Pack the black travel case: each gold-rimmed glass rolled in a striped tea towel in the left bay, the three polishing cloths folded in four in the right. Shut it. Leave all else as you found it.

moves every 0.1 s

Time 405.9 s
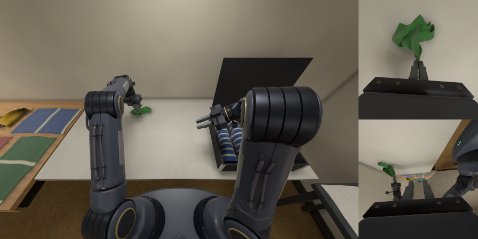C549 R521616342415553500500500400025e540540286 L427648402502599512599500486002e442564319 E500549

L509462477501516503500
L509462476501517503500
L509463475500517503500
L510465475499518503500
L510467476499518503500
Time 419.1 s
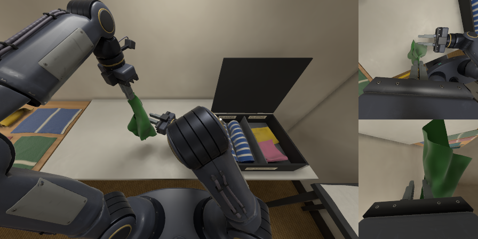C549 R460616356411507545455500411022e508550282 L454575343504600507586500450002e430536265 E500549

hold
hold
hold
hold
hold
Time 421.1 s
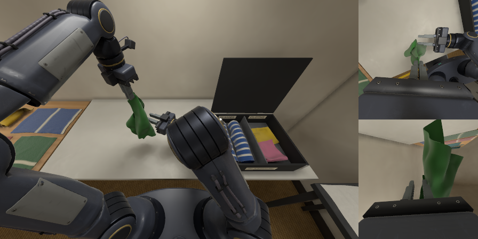C549 R460616356411507545455500411022e508550282 L454575343504600507586500450002e430536265 E500549

hold
hold
hold
hold
hold
hold
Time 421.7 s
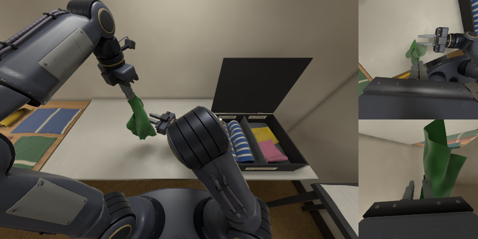C549 R460616356411507545455500411022e508550282 L454575343504600507586500450002e430536265 E500549

R502499499 L500499499500501500500
R503499498 L500499500500503500500
R504499497500499499500 L498500501500506500500
R505499497500498498500 L497500501500508500500
R507498496499498498500 L496499501501510500500
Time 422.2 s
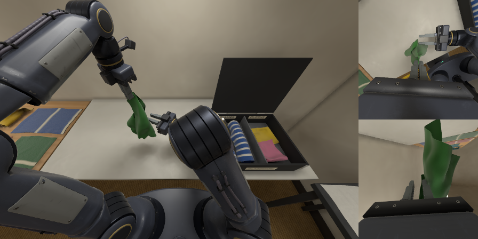C549 R461616356411508544456500410022e509549282 L453575344505600507582499443002e430536266 E500549

R509498495499498498500 L496499501501511500500e504499501
R510498494499497498500 L495499501500511500500e504499502
R511499494499497498500 L496499502500511501500
R511499494499497498500 L495499502500511501500
R511499494499496498500 L495499501500511500500
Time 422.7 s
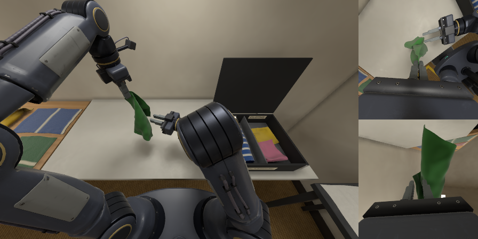C549 R466615353409513539460500408022e513546282 L450575345506600506569500427002e431536267 E500549

R510498494499497498500 L496499501500511500500
R509498495499497498500e503498498 L495499502500511500500
R507498495499497498500 L496499501500510500500
R505498496 L496499501501510500500
R504498497500499499500 L498499501501508500500
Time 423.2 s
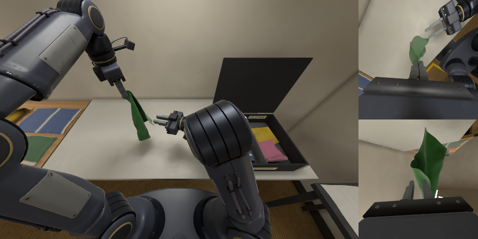C549 R470615351408517535465500406022e515545281 L447575346507600505553500415002e431536268 E500549

R503499498 L499499500500504500500
L500500499500502500500
hold
L500499499
hold
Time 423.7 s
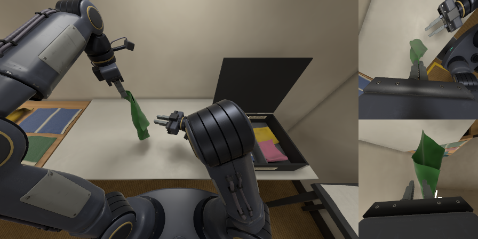C549 R471615351408517534465500406022e516545281 L446575347508600505550500413002e431536269 E500549

hold
hold
hold
hold
hold
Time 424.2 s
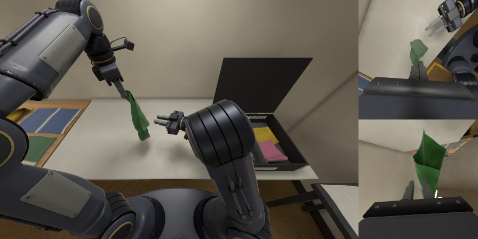C549 R471615351408517534465500406022e516545281 L446575347508600505550500413002e431536269 E500549

hold
hold
hold
hold
hold
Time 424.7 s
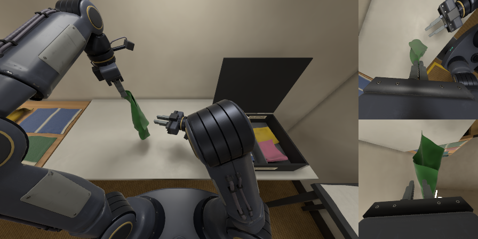C549 R471615351408517534465500406022e516545281 L446575347508600505550500413002e431536269 E500549

hold
hold
hold
hold
hold
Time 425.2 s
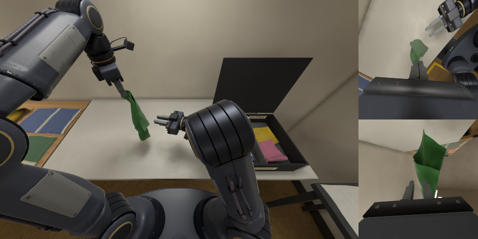C549 R471615351408517534465500406022e516545281 L446575347508600505550500413002e431536269 E500549

hold
hold
hold
hold
hold
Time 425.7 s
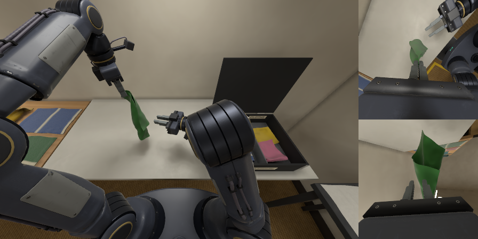C549 R471615351408517534465500406022e516545281 L446575347508600505550500413002e431536269 E500549

hold
hold
hold
hold
hold
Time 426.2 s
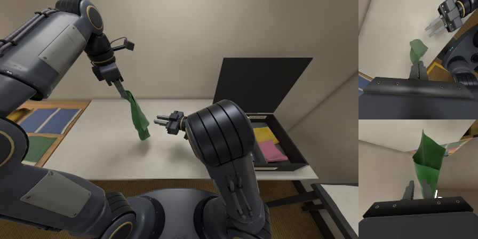C549 R471615351408517534465500406022e516545281 L446575347508600505550500413002e431536269 E500549

hold
hold
hold
L501499498500498500500
L501499499500495500500
R501500499501499500500 L501499499500491500500
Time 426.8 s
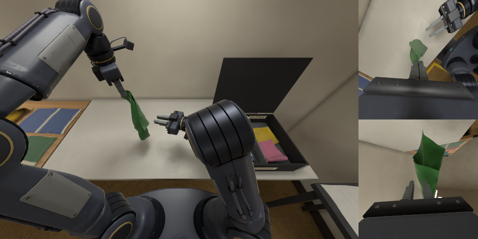C549 R471615351408517534465500406022e516545281 L446575347508600505553500415002e431536269 E500549

R500500499 L501499499500488500500
R500500499502499499500 L501499499500485500500
R500499499 L501499499500485500500
R500499500502500499500 L501499498500484500500
R500500500503500499500 L501500499500484500500
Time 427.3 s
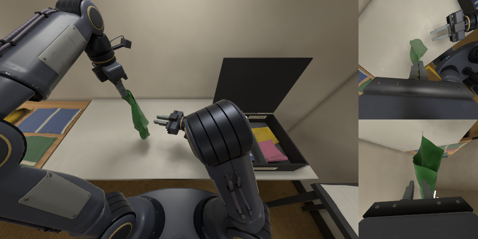C549 R470615351407518533467503406022e515545281 L446575347506600506573500432002e431536268 E500549

R499500500503499499500 L501500499500484500500
R499500500503499499500 L501499499500484500500
R499500500503499499500 L501499499500483500500
R499500500503499499500 L501499499500484500500
R499501500504499499500 L501499499500484501500
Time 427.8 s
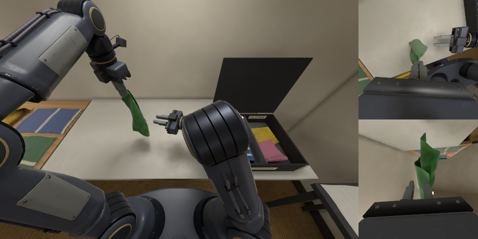C549 R470615351407518533468508406022e514546282 L446575347504600508589500454002e431536267 E500549

R499501500504498499497 L501499499500484501500
R499500500504498499500 L501499498500484500500
R499500501504499499500 L500499499500484500500
R499500501504499499500 L500499499500484500500
R499500500504499499500 L501499499500484500500
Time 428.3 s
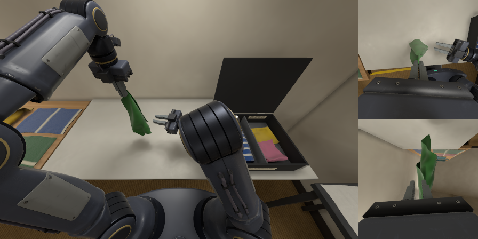C549 R468616352407517532471517406019e513547283 L446575347501600508599500485002e432535267 E500549

R500500500504499499500 L501499498500484500500
R499500500503499499500 L501499498500484500500
R499500500503499499500 L501500499500484500500
R500500500502499499500 L501500499500484500500
R500500500502499499500 L501499499501484500500
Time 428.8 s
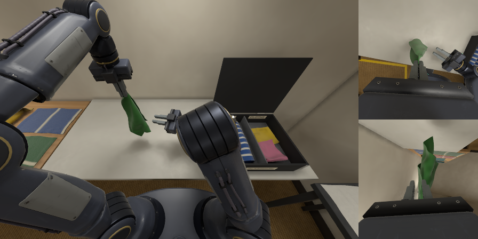C549 R468616353406517531473522406019e512548283 L446575347499600508599500514002e433535267 E500549

Re495503500 L501499498501484500500
R500499499502500500500 L501499498500485500500
R500499499502500500500 L500499498500486500500
R500500499 L501499499500489500500
L501499499500493500500
